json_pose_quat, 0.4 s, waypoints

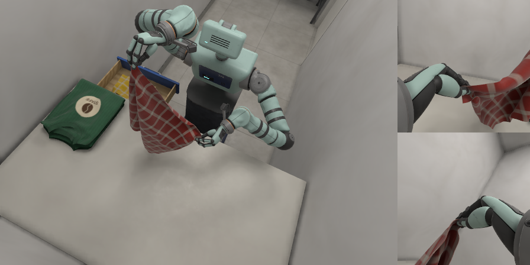R 597 -129 1425, 77 -17 -62, 52 -40 76, 0, tips 12 38 105, 18 41 105, 4 37 104. L 561 86 1081, 35 -82 -45, -94 -32 -15, 0, tips 11 -36 105, 18 -39 105, 3 -40 105. Base. Camera 937 171 1898, -44 -11 -89, -42 90 10
{"right": {"position": [0.597, -0.129, 1.425], "rotation": [0.300, 0.773, 0.457, 0.320], "gripper": 0.000, "thumb": [0.012, 0.038, 0.105], "index": [0.018, 0.041, 0.105], "middle": [0.004, 0.037, 0.104]}, "left": {"position": [0.561, 0.086, 1.081], "rotation": [0.248, 0.670, -0.527, 0.460], "gripper": 0.000, "thumb": [0.011, -0.036, 0.105], "index": [0.018, -0.039, 0.105], "middle": [0.003, -0.040, 0.105]}, "base": [0.000, 0.000, 0.000]}

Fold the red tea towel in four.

{"right": {"position": [0.598, -0.123, 1.392], "rotation": [0.295, 0.751, 0.503, 0.310], "thumb": [0.018, 0.075, 0.080], "index": [0.014, 0.016, 0.090], "middle": [0.004, 0.027, 0.097]}, "left": {"position": [0.572, 0.145, 1.101], "rotation": [0.135, 0.680, -0.567, 0.444], "gripper": 0.001, "thumb": [0.018, -0.073, 0.081], "index": [0.014, -0.015, 0.088], "middle": [0.004, -0.026, 0.097]}}
